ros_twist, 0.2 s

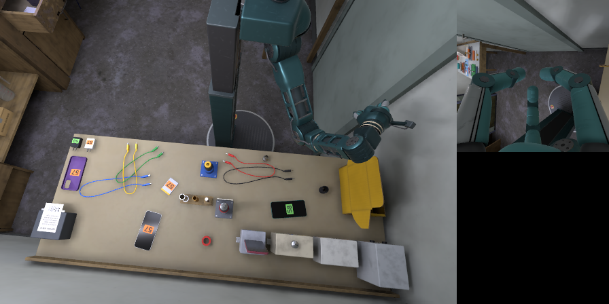R 443 -164 344, 36 65 -67, -33 -58 -74, 25, tips 0 -21 152, 18 10 152, -18 10 152. Base. Camera -16 -621 1072, -4 30 -95, 99 16 1

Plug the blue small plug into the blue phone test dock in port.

twist: {linear: {x: -0.001, y: -0.008, z: -0.001}, angular: {x: 0.00, y: 0.00, z: 0.00}}
gripper: {position: 0.025}
thumb: {thumb_x: 0.000, thumb_y: 0.000, thumb_z: 0.000}
index: {index_x: 0.000, index_y: 0.000, index_z: 0.000}
middle: {middle_x: 0.000, middle_y: 0.000, middle_z: 0.000}
cmd_vel: {linear: {x: -0.010, y: 0.000}, angular: {z: 0.01}}
